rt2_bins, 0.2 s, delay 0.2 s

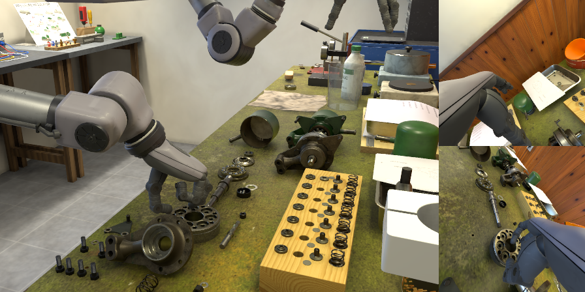R 321 -310 39, 0 -10 -99, 73 68 -7, 16, tips 15 27 109, 23 72 109, 5 44 66, -12 41 59, -27 39 53. L 549 72 321, 0 0 -100, -100 0 0, 96, tips 15 12 123, 26 -105 124, 5 -106 125, -16 -106 122, -40 -102 103. Base. Camera 620 -889 405, -34 87 -35, 93 37 0

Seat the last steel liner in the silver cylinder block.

0 150 149 137 130 129 143 195 129 128 129 128 128 128 128 128 129 128 128 129 128 128 129 128 128 128 128 128 128 0 128 128 128 128 128 128 128 128 128 128 128 128 128 128 128 128 128 128
